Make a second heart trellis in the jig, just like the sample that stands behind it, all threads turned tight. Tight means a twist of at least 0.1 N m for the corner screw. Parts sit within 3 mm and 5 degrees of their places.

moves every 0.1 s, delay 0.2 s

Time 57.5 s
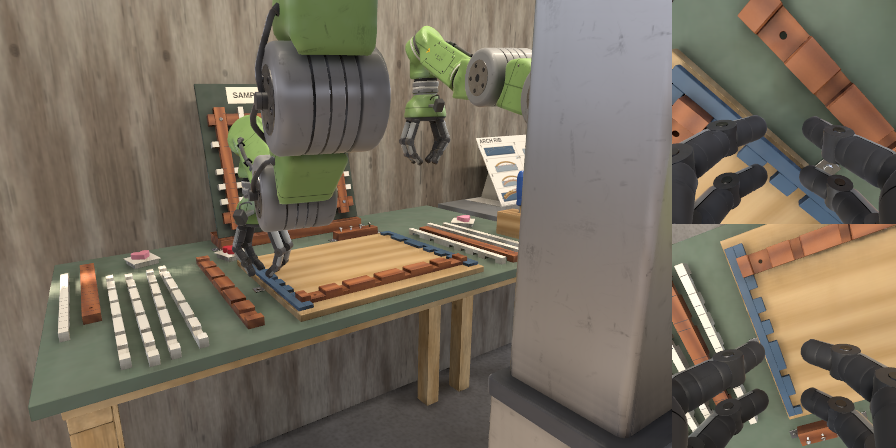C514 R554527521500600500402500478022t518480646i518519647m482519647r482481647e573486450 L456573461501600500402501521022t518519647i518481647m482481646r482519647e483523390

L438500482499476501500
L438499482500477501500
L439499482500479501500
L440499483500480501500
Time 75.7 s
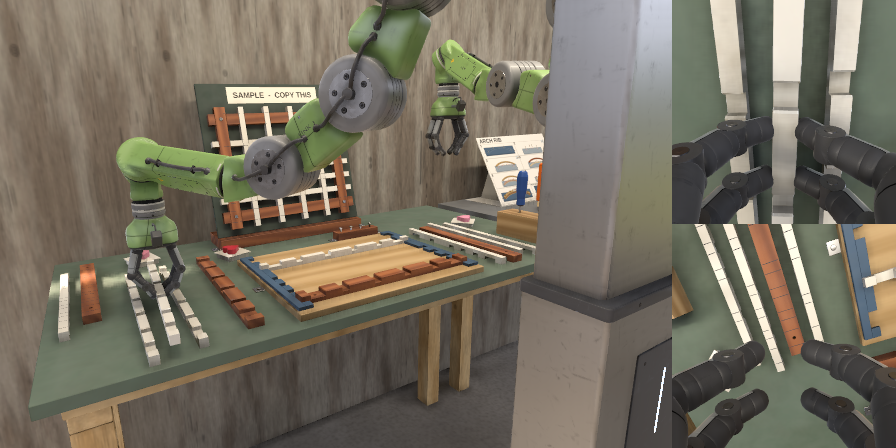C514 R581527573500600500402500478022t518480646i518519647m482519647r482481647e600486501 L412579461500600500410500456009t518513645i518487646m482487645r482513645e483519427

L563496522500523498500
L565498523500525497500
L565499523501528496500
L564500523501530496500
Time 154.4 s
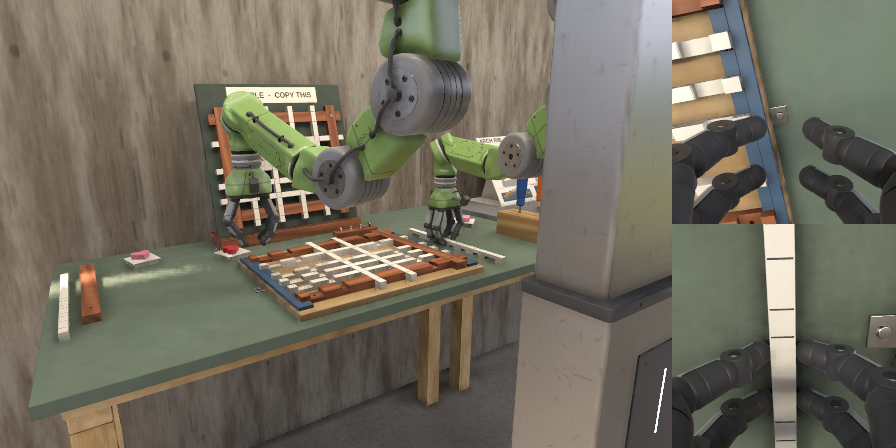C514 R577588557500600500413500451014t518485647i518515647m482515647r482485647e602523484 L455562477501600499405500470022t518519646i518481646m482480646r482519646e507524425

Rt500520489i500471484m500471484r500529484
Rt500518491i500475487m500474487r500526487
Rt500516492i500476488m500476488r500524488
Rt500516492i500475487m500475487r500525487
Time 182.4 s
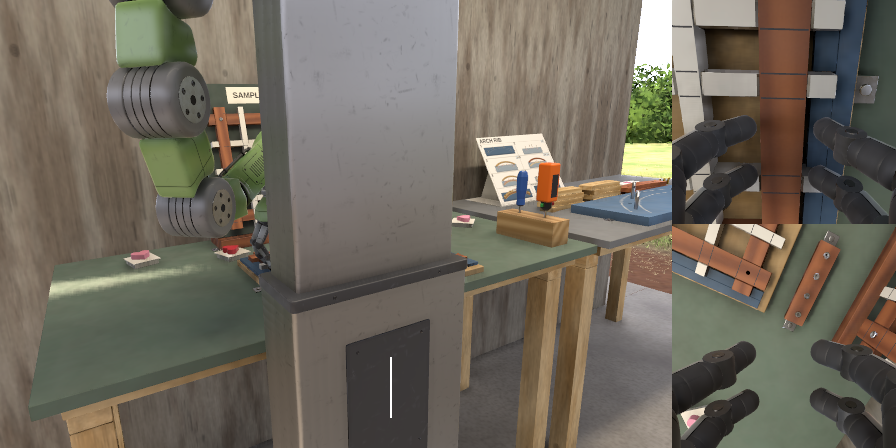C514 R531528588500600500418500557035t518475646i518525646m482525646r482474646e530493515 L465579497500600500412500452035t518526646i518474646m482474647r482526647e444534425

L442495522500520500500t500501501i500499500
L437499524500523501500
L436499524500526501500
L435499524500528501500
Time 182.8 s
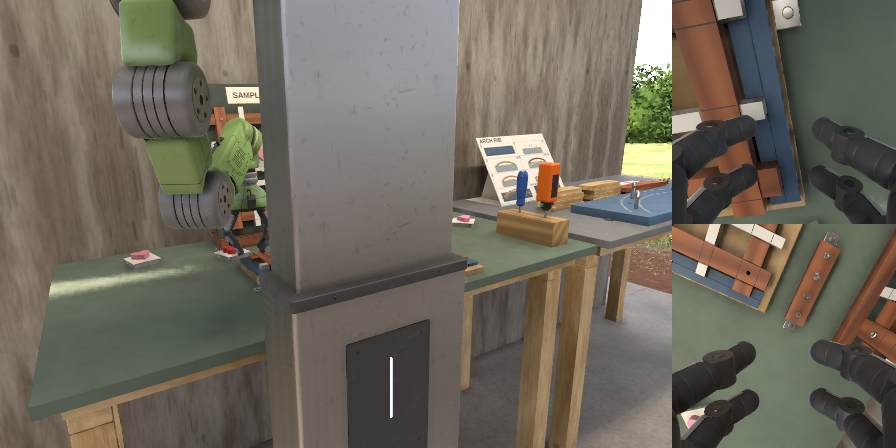C514 R531528587500600500418500557035t518475646i518525646m482525646r482474646e530493515 L442574506501600499403501477035t518526647i518474646m482474647r482526647e442531432

L436499524501529501500
L436499524501529501500
L436499524501529501500
L435499525501529501500
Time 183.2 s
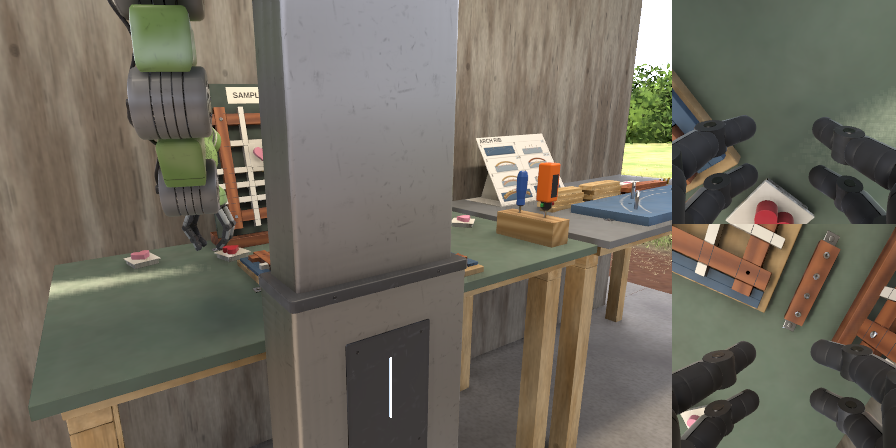C514 R531528587500600500418500557035t518475646i518525646m482525646r482474646e530493515 L416574516501600499401501517036t518526647i518474646m482474647r482526647e435527444

L435499524501528501500
L436499524501526501500
L438499523501524501500
L444501521501519501500
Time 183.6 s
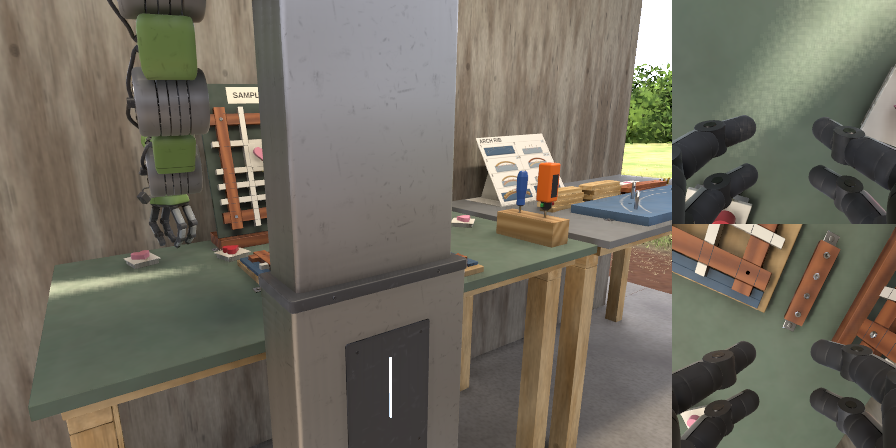C514 R531528588500600500418500557035t518475646i518525646m482525646r482474646e530493515 L389574527501600499416502553036t518526647i518474646m482474647r482526647e422519458

L453503518502515501500
L466506513502510501500
L477508508
L489506504501502501500
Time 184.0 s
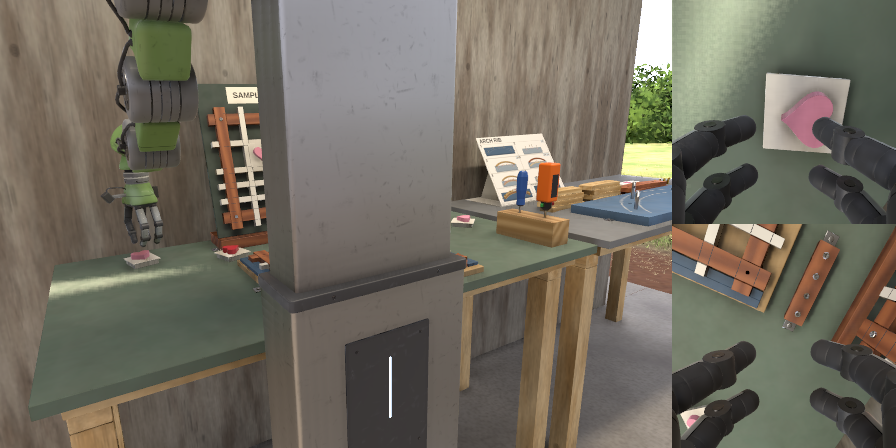C514 R531528588500600500418500557035t518475646i518525646m482525646r482474646e530493515 L370576535501600499430502571036t518526647i518474646m482474647r482526647e410508469

L496502501
hold
hold
hold
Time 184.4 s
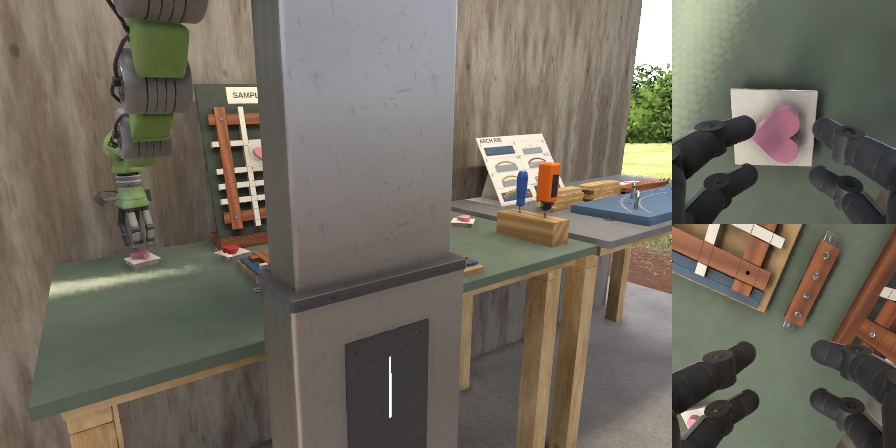C514 R531528587500600500418500557035t518475646i518525646m482525646r482474646e530493515 L367578536501600499431501572036t518526647i518474646m482474647r482526647e408506471

hold
L501506499
L501513499501500501500
L501515499
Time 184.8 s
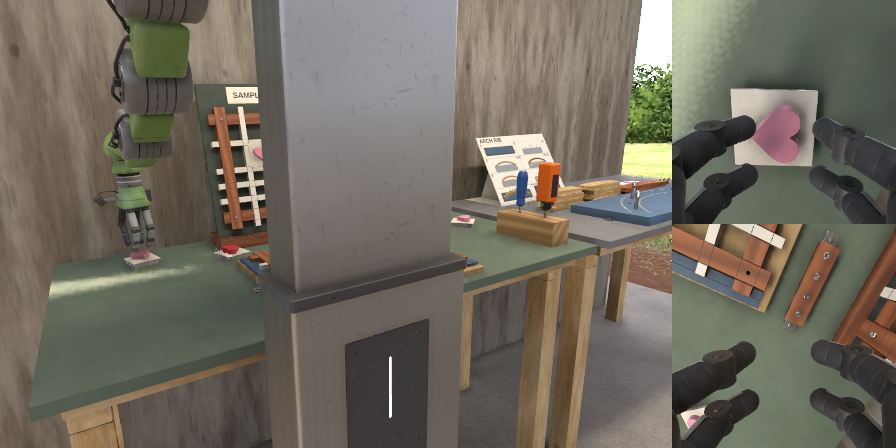C514 R531528587500600500418500557035t518475646i518525646m482525646r482474646e530493515 L367579536500600500431500572036t518526647i518474646m482474647r482526647e408506471

L500512499
L500508498500500500500
L500505498t500497500i500502500m500503500r500497500
L501504498t500495500i500508500m500505500r500495500
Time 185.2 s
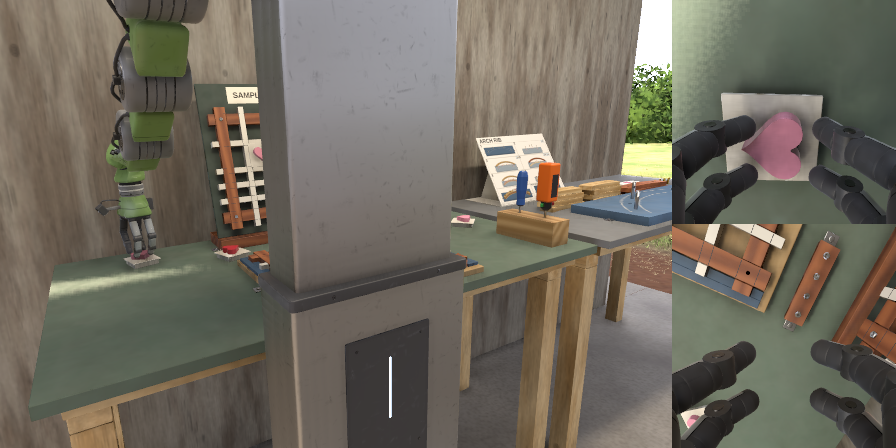C514 R531528587500600500418500557035t518475646i518525646m482525646r482474646e530493515 L367584536500600500431500572036t518526647i518474646m482474647r482526647e408506472

Lt500495500i500510500r500495500
Lt500495500i500504500m500505500r500495500
Lt500495500i500505500m500505500r500495500
Lt500498500i500499500m500505500r500495500
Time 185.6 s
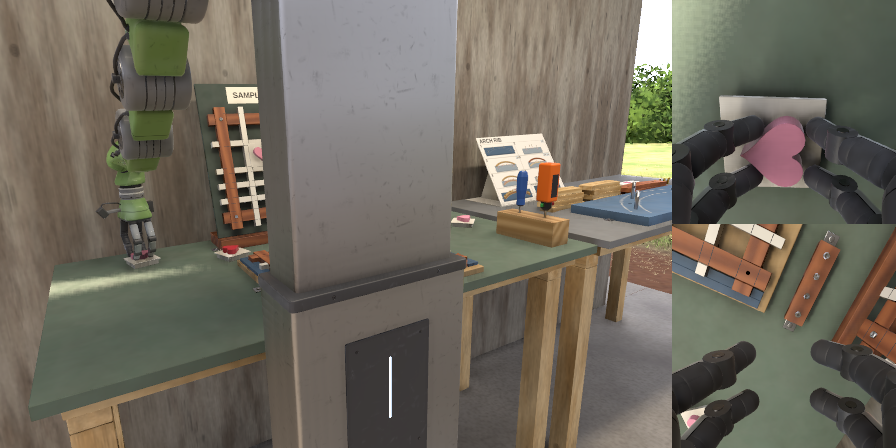C514 R531528587500600500418500557035t518475646i518525646m482525646r482474646e530493515 L367585536500600500431500572024t518521647i518481647m482479647r482521647e408506472

Lt500492497i500513496m500511496r500489496
Lt500485493i500524490m500522490r500478490
Lt500484493i500525489m500522490r500478490
Lt500488495i500518492m500517493r500483493
Lt500489496i500517493r500484494
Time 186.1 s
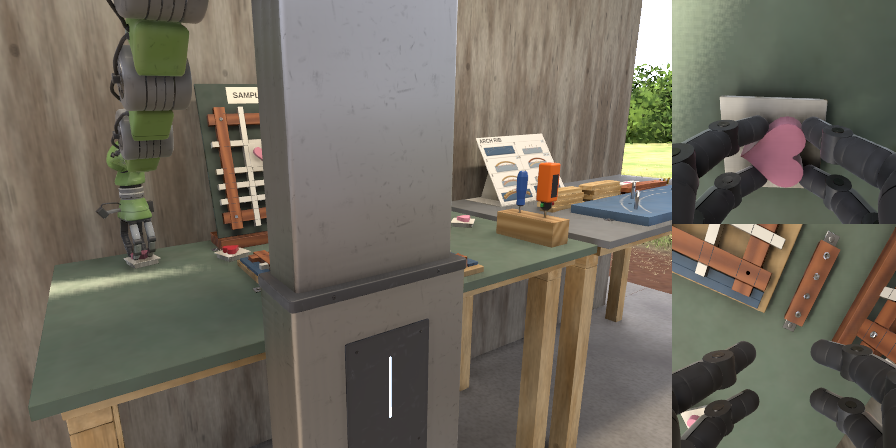C514 R531528587500600500418500557035t518475646i518525646m482525646r482474646e530493515 L367585536500600500431500572019t518518646i518483646m482482646r482518646e408506472

hold
L500498497r500484493
hold
Lt500488495i500518493m500517493r500483493
hold
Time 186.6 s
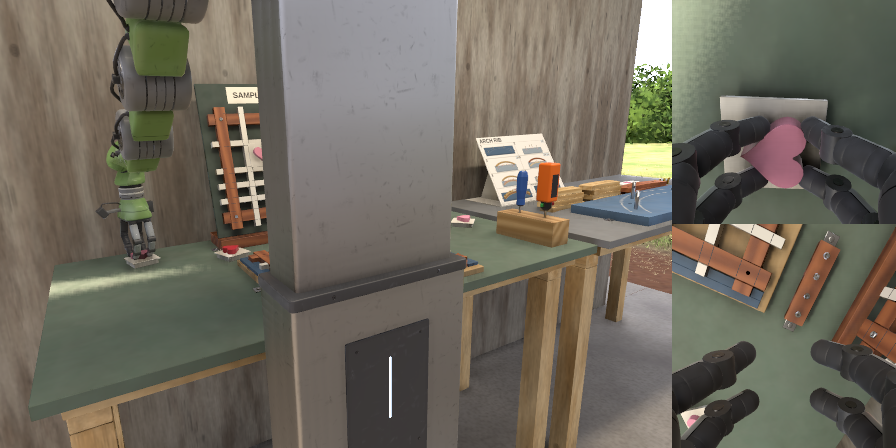C514 R531528587500600500418500557035t518475646i518525646m482525646r482474646e530493515 L367585536500600500431500572018t519518646i518483646m482482646r482517646e408506472

Li500519492m500518493r500482493
L501498499t500487494i500520491m500519492r500481492
L501497499
L501490498i500521491m500520492r500480492
L501481498t499485494i500523490m500522491r500478491
L506471497t499484493i500524489m500523489r500476489
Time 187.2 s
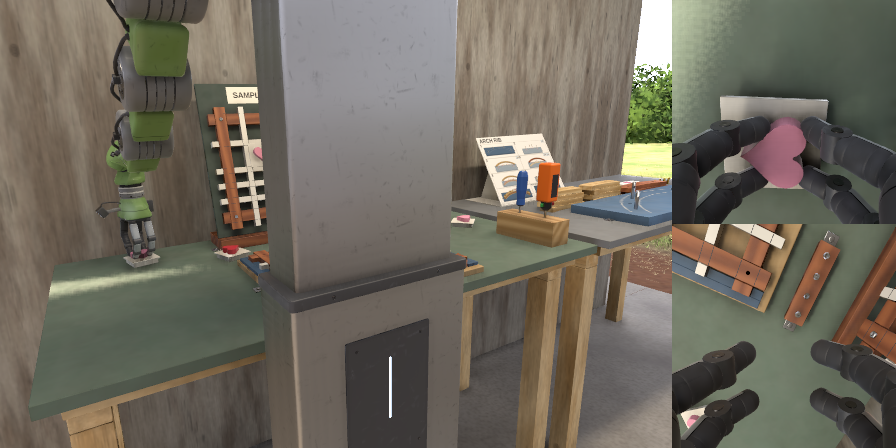C514 R531528588500600500418500557035t518475646i518525646m482525646r482474646e530493515 L367584536500600500431500572018t519517646i518483646m482483646r482517646e408506471

L515465495500501500500t499482492i500526487m500525488r500475488
L532468490500502500500
L550479487499504500500i500525488
L563490484499505499500
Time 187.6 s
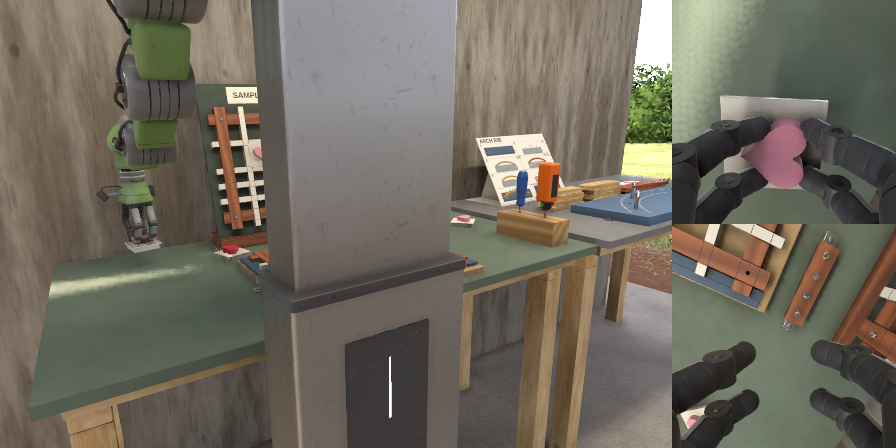C514 R531528587500600500418500557035t518475646i518525646m482525646r482474646e530493515 L371573535499600501432499573017t519517646i518484645m482483646r482517646e411509469

L567495483499506499500
L567498483499506499500
L567500483499507499500
L568500483499507499500
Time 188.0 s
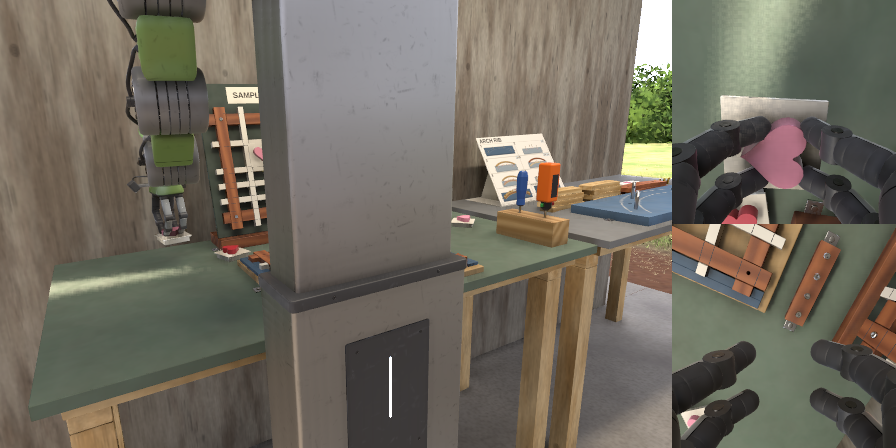C514 R531528587500600500418500557035t518475646i518525646m482525646r482474646e530493515 L399568528499600501438498578017t519517646i518484645m482483646r482517646e427519456

L567500483499507499500
L567500483499507499500
L566500483499506499500
L562499484499505499500
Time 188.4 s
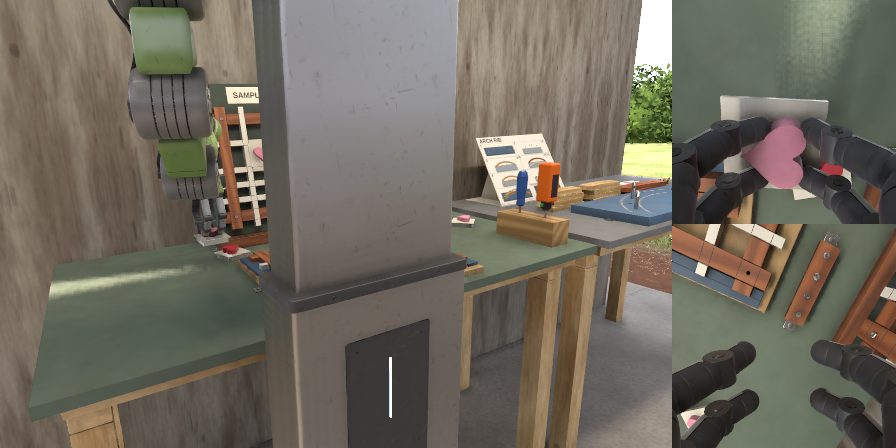C514 R531528587500600500418500557035t518475646i518525646m482525646r482474646e530493515 L423568522499600501444499583017t519517646i518484645m482483646r482517646e436523449

L555499486499504499500
L545500488500503499500
L535500491500502499500
L522500493
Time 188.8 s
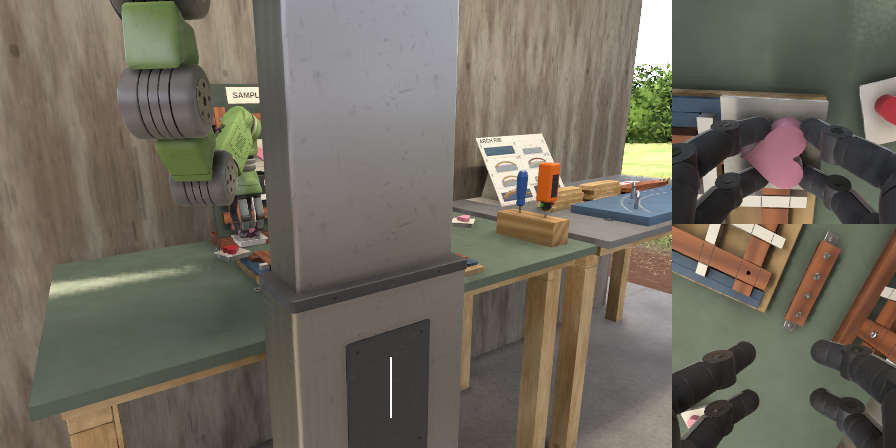C514 R531528587500600500418500557035t518475646i518525646m482525646r482474646e530493515 L449568516499600501450499587017t519517646i518484645m482483646r482517646e444525442

hold
L502500498
hold
hold
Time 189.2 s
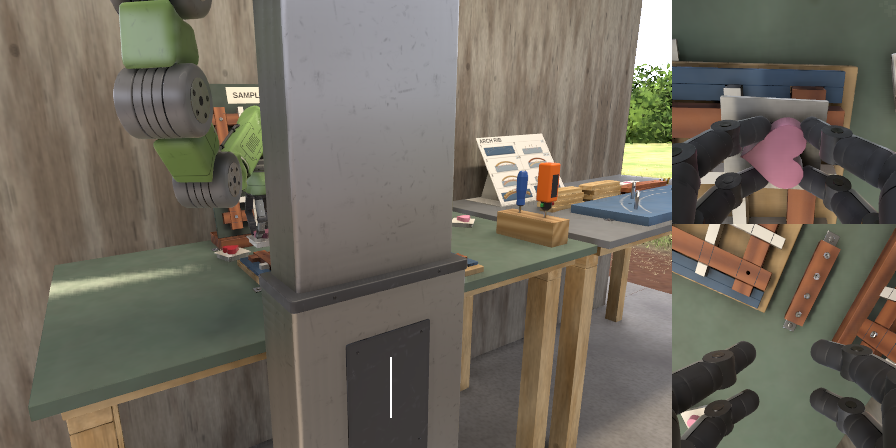C514 R531528587500600500418500557035t518475646i518525646m482525646r482474646e530493515 L455568515499600500451499587017t519517646i518484645m482483646r482517646e445526441

hold
hold
L499500499
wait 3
B499498500
B497491500
B495482500
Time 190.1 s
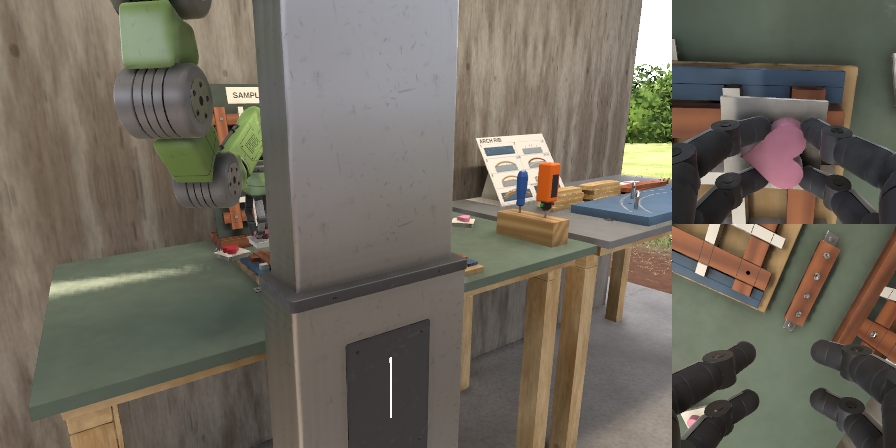C514 R531528587500600500418500557035t518475646i518525646m482525646r482474646e530493515 L455568515499600500451500587017t519517646i518484645m482483646r482517646e446526441

B492471500
B489462500
B486455501
B485449501
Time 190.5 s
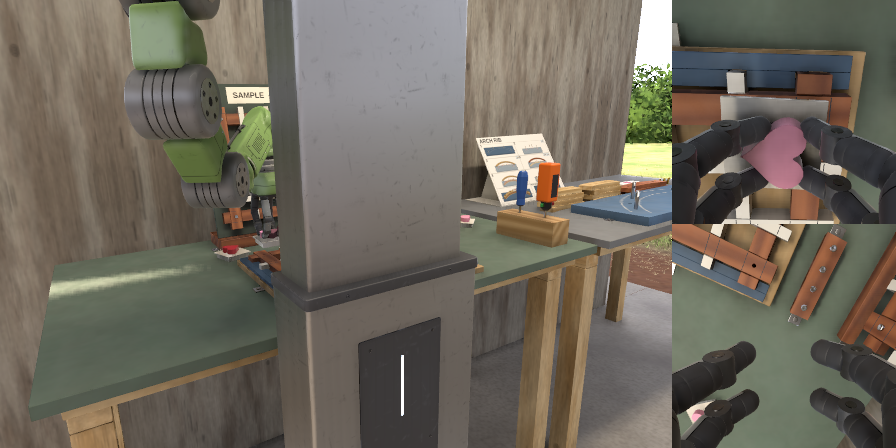C514 R536527588500600500418500557035t518475646i518525646m482525646r482474646e536493517 L460568516500600500451500587017t519517646i518484645m482483646r482517646e452526442

B483444500
B483442500
B483442501
B483443501
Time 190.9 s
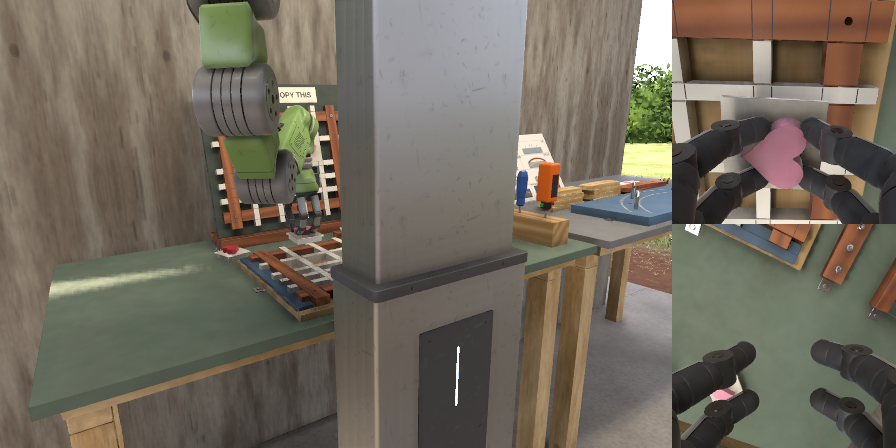C514 R558528594500600500418500557035t518475646i518525646m482525646r482474646e557493521 L482568521499600500451500587017t519517646i518484645m482483646r482517646e473526447

B484445500
B485450500
B487457500
B489465500
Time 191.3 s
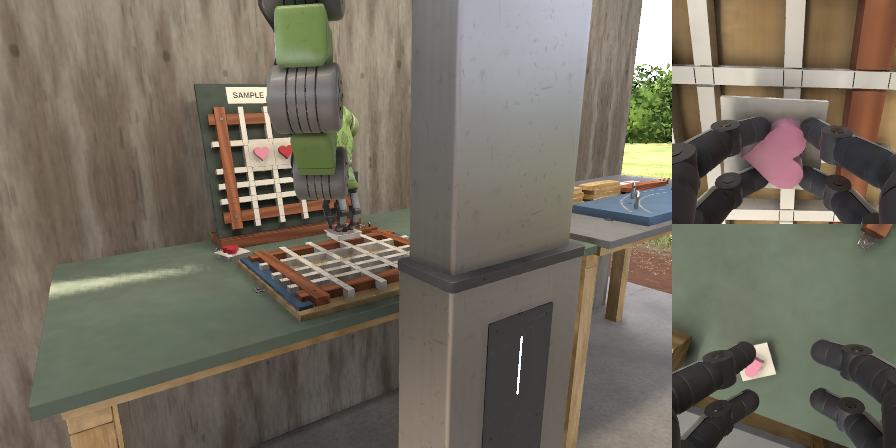C514 R582528599500600500418500557035t518475646i518525646m482525646r482474646e581493527 L506568527499600500451500587017t519517646i518484645m482483646r482517646e497526452

B492474500
B495483500
Li501526488m501525488r501475489
hold
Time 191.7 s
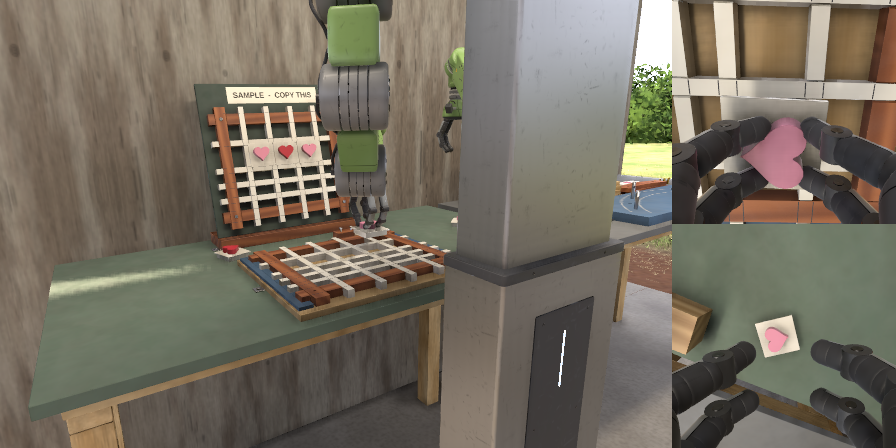C514 R598528603499600500418499557035t518475646i518525646m482525646r482474646e596493530 L522568530499600500451499587017t519517646i518484645m482483646r482517646e512526455

hold
hold
hold
hold
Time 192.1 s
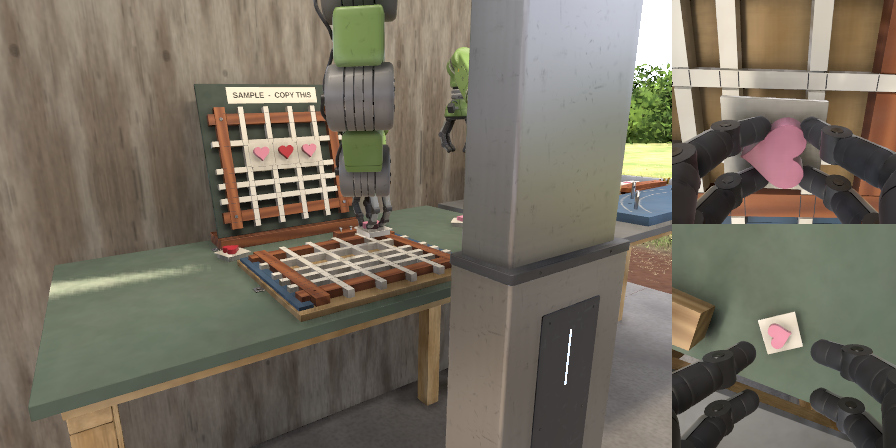C514 R598528603500600500418500557035t518475646i518525646m482525646r482474646e598493531 L522568530500600500451500587017t519517646i518484645m482483646r482517646e514526456

hold
hold
hold
L498500498
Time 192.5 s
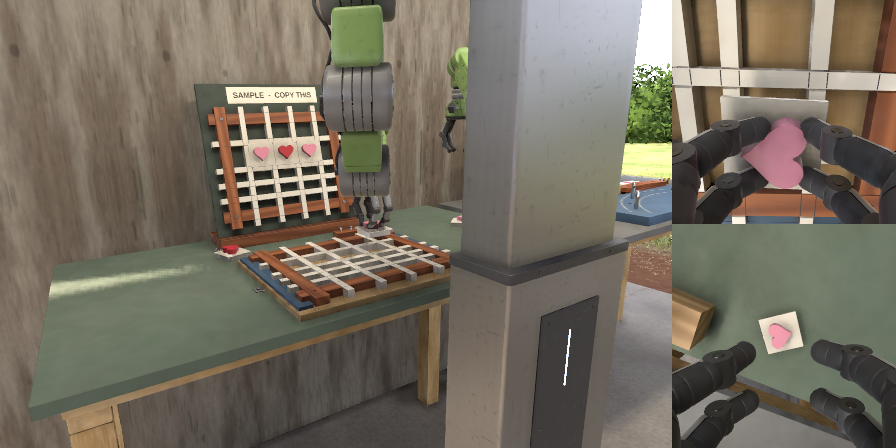C514 R599528603500600500418500557035t518475646i518525646m482525646r482474646e598493531 L523568530499600500451500587017t519517646i518484645m482483646r482517646e514526456

R499499498 L499505498t499483493i501525488m501525488r501475489
L499510498i501525488m501525488r501475489
L500508499i501525488m501525488r501475489
Li501525488m501525488r501475489
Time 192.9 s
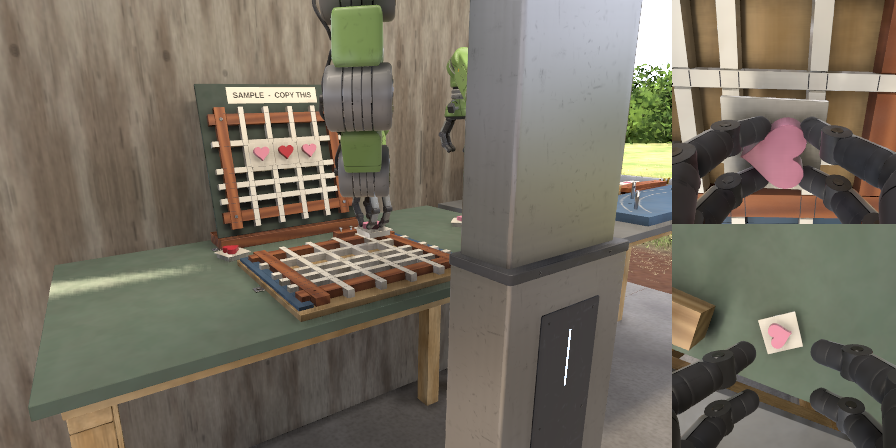C514 R599528603500600500418500557035t518475646i518525646m482525646r482474646e598493531 L523570530500600500451500587017t519517646i518484645m482483646r482517646e514526456

Li501525488m501525489r501475489
Li501525488m501525489r501475489
L499500498i501525488m501525488r501476489
L499504498500499500500i501525488m501525488r501476489
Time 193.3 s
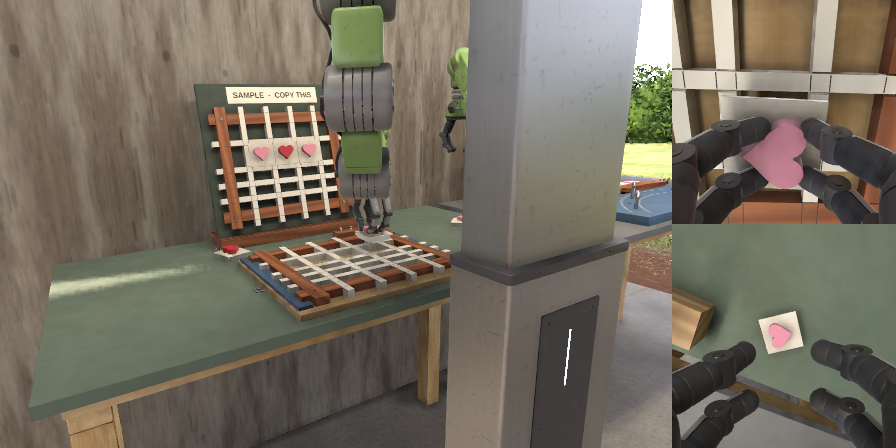C514 R599528603500600500418500557035t518475646i518525646m482525646r482474646e598493531 L523571530499600500451500587017t518517646i518484645m482483646r482517646e514527455

L500508498500498500500i501525488m501525488r501476489
L501510499500498501500i501525488m501525489r501476489
L501510499500498501500i501525488m501525489r501475489
L500509498500499500500i501525488m501525488r501475489
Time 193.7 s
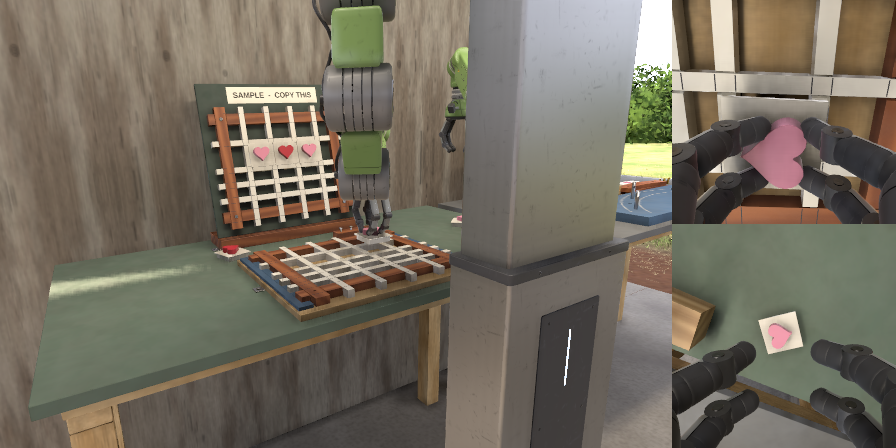C514 R599528603500600500418500557035t518475646i518525646m482525646r482474646e598493531 L523574530499600500449500586017t518517646i518484645m482483646r482517646e514528455

L500508498i501525488m501525488r501476489
L500507498i501525488m501525488r501476489
L499506499i501525488m501525489r501476489
L500505499i501525488m501525489r501476489
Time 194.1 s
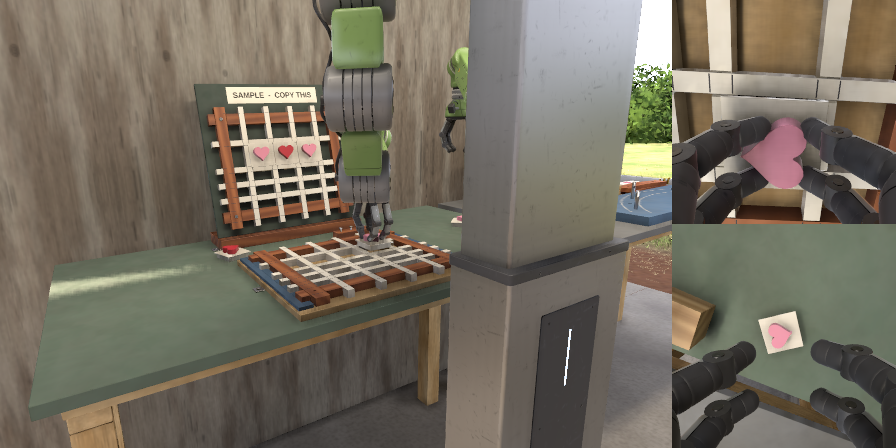C514 R599528603500600500418500557035t518475646i518525646m482525646r482474646e598493531 L523577530499600500448500586017t518517646i518484645m482483646r482517646e514528455

L500504499i501525488m501525488r501476489
L500504499i501525488m501525488r501476489
L499504499i501525488m501525488r501476489
Li501525488m501525488r501476489
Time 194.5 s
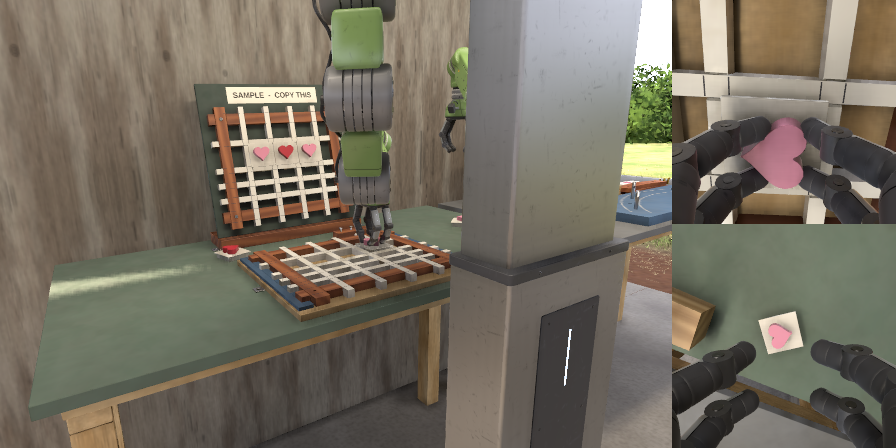C514 R599528603500600500418500557035t518475646i518525646m482525646r482474646e598493531 L523580530499600500448500586017t518517646i518484645m482483646r482517646e514529454

L499502498i501525488m501525489r501476489
Li501525488m501525489r501475489
Li501525488m501525489r501475489
R500500499 Lt500487495i501520492m501519492r501481492
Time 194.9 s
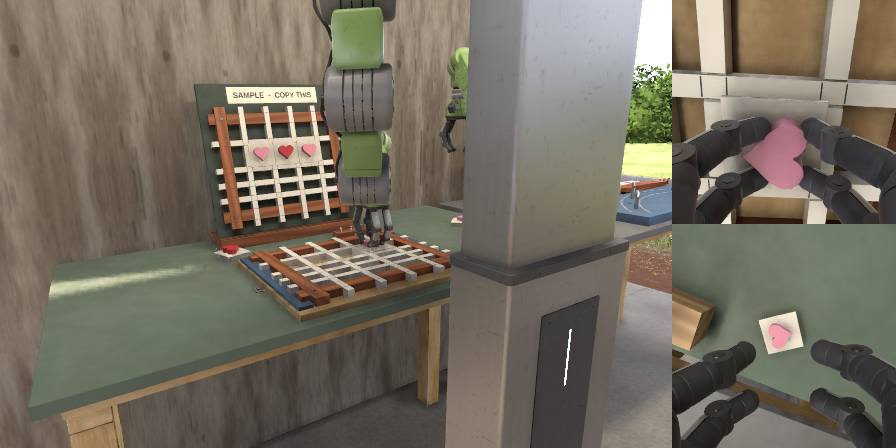C514 R599528603500600500418500557035t518475646i518525646m482525646r482474646e598493531 L523580530499600500448499586017t518517646i518484645m482483645r482517646e514529454

R501508500500499500500 L499501498t500495499i500507498m500507498r500493498
R503518502500498500500e502510500 Lt500501500i500499500m500499500r500501500
R505530504500497500500e502514499 L499500498t500501500i500499500m500499500r500501500
R507538505500495500500 Lt500502500i500499500m500499500r500502500
R508547506501493500500 Lt500502500i500498500m500498500r500502500
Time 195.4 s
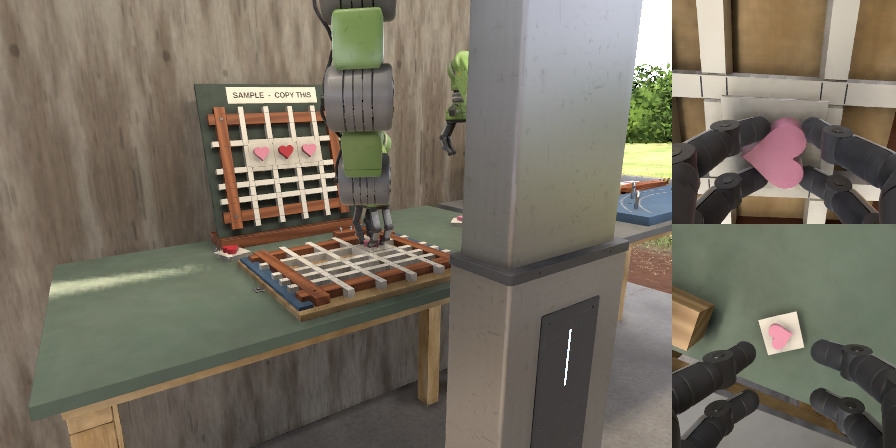C514 R600533604500600500417500555035t518475646i518525646m482525646r482474646e599496531 L523580530499600500448499586020t519519646i518482646m482481646r482518646e514529454

R510552507501492500500 L500498499t500505500i500494500m500495500r500505500
R510556507501492500500 L499489499t500506500i500492500m500493500r500507500
R510554508501492500500 L496479499500499500500t500504500
R508549506501493500500 L483476498500496500500m500497501r500503501
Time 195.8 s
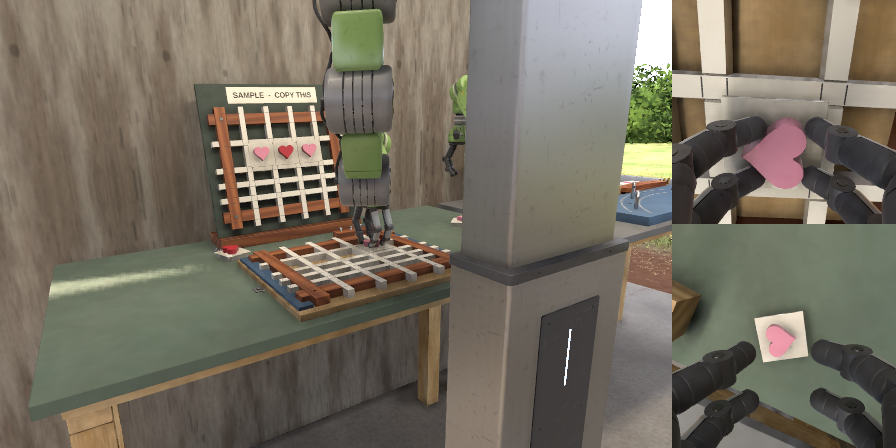C514 R604553607500600499412500547035t518475646i518525646m482525646r482474646e600507532 L523580530499600500448500586028t519523646i518479646m482478646r482522646e514529454

R507541504502495500500 L467480498500492500500i500499501
R505532502502497500500 L451487499500487500500
R503524501502498500500 L440493499500483500500
R501513500 L435496497499479500500
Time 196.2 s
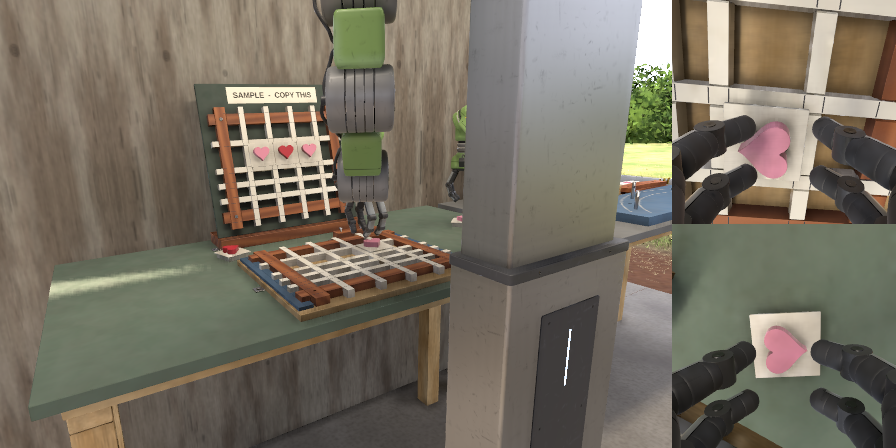C514 R607571610499600499408500540035t518475646i518525646m482525646r482474646e601511533 L516572530499600500444499583036t519526646i518474646m482474646r482526647e512528455

R500504499 L434497495499477500500
L435496491500475501500
L437496485500474501500
L439495477500473501500
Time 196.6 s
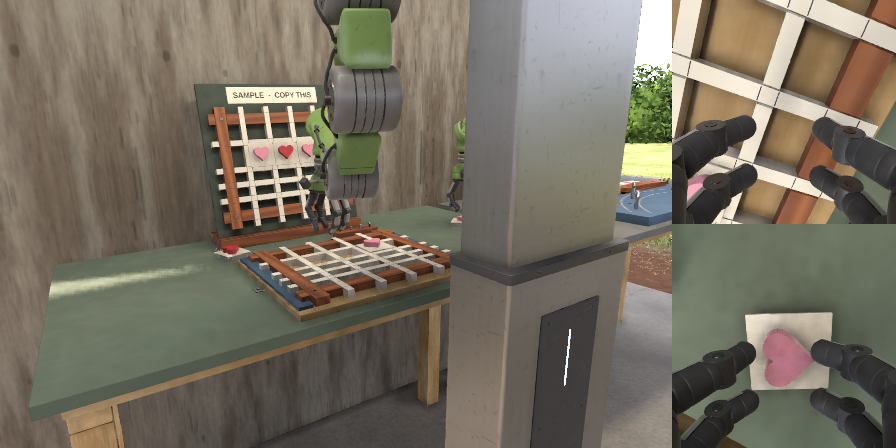C514 R608577611499600500408499538035t518475646i518525646m482525646r482474646e602513533 L488570529501600499420501561035t519526646i518474647m482474647r482526647e504526457

L441494471500472501500
L444494466500472501500
L446494461500473501500
L450493457500474500500
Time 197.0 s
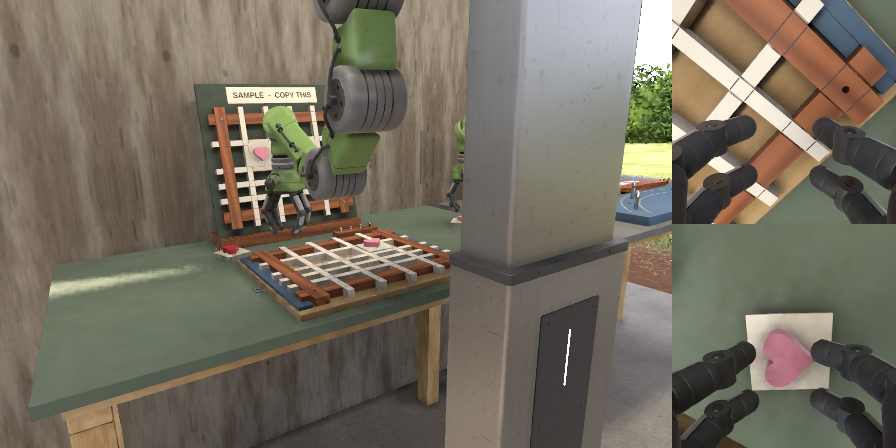C514 R608577611499600500408499538035t518475646i518525646m482525646r482474646e602513533 L463568520500600500403500526035t519526646i518474647m482474647r482526647e498526454

L452492455500475500500
L454492454499476501500
L457493455499479501500
L462494459499483501500
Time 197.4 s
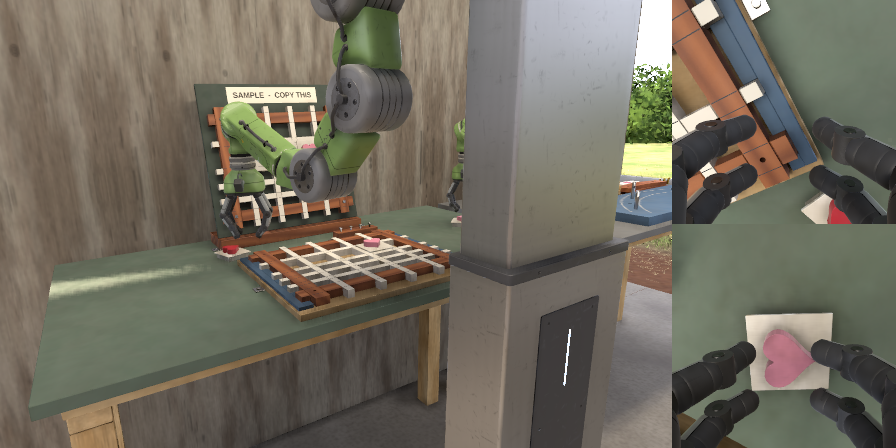C514 R608577611499600500408499538035t518475646i518525646m482525646r482474646e602513533 L445565505501600501400501494035t519526646i518474647m482474647r482526647e494526450

L467495465499487501500
L474495473499491500500
L481496480500495500500
L490498488
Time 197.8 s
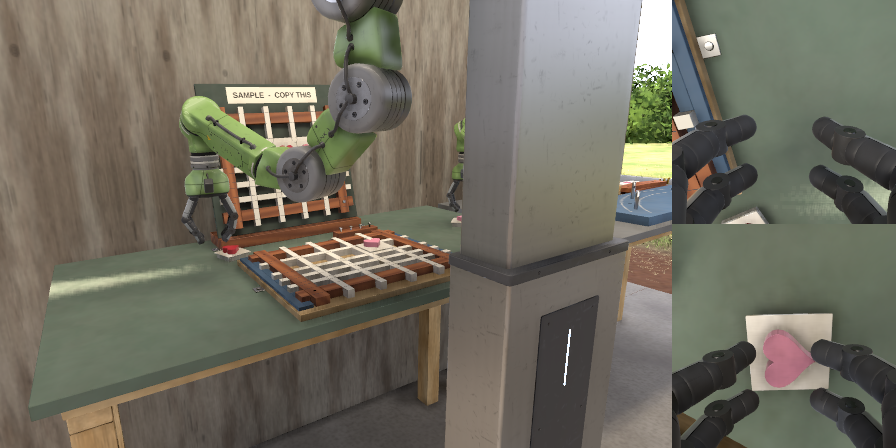C514 R608577611499600500408499538035t518475646i518525646m482525646r482474646e602513533 L427563487500600500405500467035t519526646i518474647m482474647r482526647e488524447

hold
hold
hold
hold
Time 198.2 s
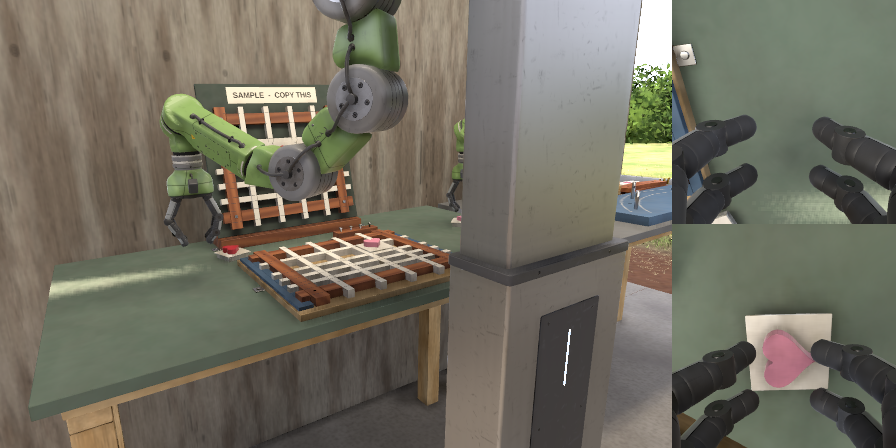C514 R608577611500600500408499538035t518475646i518525646m482525646r482474646e602513533 L424562483501600501406501465035t519526646i518474647m482474647r482526647e487523446

hold
hold
L501500500
hold
hold
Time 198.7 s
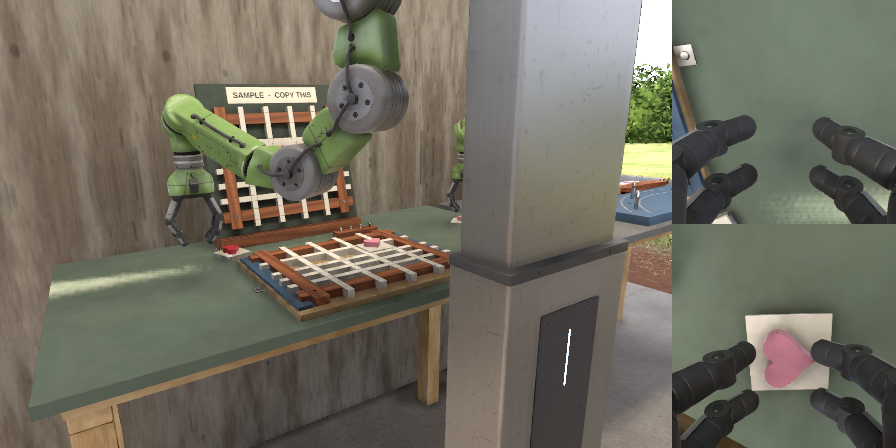C514 R608577611500600500408499538035t518475646i518525646m482525646r482474646e602513533 L424562484500600500406500465035t519526646i518474647m482474647r482526647e487523446

L500499499
R500500499
R501503499
R502507499499500499500
R502509499
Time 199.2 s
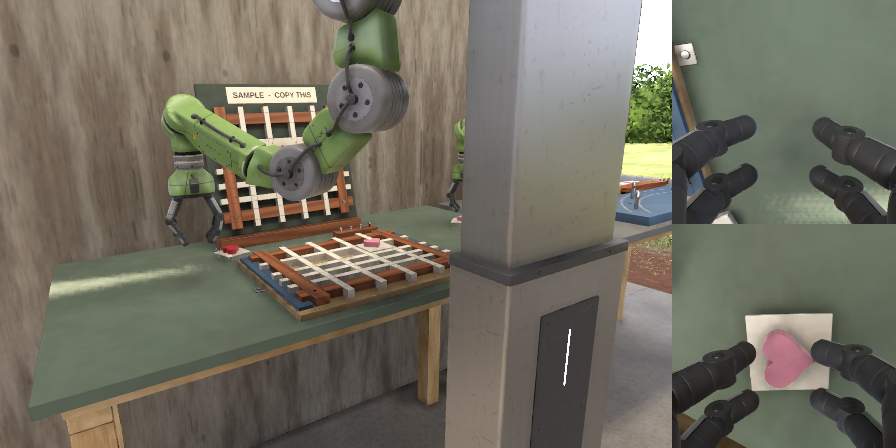C514 R608578611500600500408499538035t518475646i518525646m482525646r482474646e602513533 L424562484500600500406500465035t519526646i518474647m482474647r482526647e487523446

R502509500
R501510499
R501509499
R500508498
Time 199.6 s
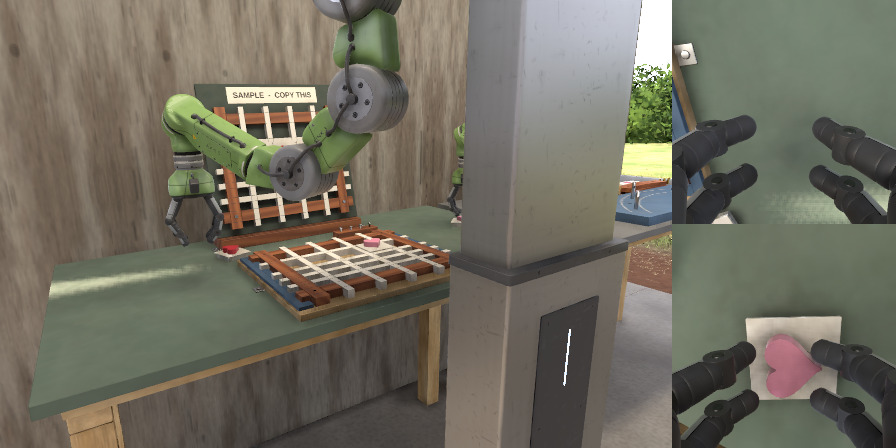C514 R608582611500600499408501538035t518475646i518525646m482525646r482474646e602513534 L424562484500600500406500465035t519526646i518474647m482474647r482526647e487523446

R500505499t500502500i500499500m500498500r500502500
R500503499t500507500i500493500m500493500r500508500
R500502499t500502500i500497500m500497500r500504500
Rt500510497i500484495m500484495r500516495
